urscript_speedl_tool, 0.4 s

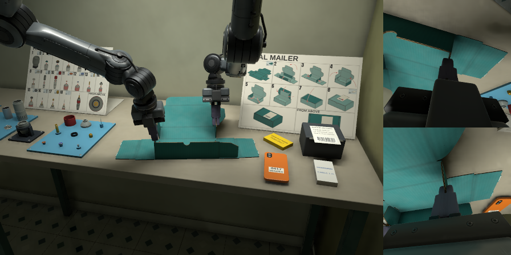R 81 480 965, 0 93 -36, 100 0 0, 2. L -130 467 847, 9 96 27, -99 11 -5, 0. Base. Camera 543, -1 46 89, 100 2 0

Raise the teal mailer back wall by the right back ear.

speedl(in_tool([-0.045, 0.002, 0.011, 0.00, 0.75, 0.00]), a=5) # right
rq_move(255) # right
speedl(in_tool([0.000, 0.000, 0.000, 0.00, 0.00, 0.00]), a=5) # left
rq_move(255) # left
set_base([0.000, 0.000, 0.000])
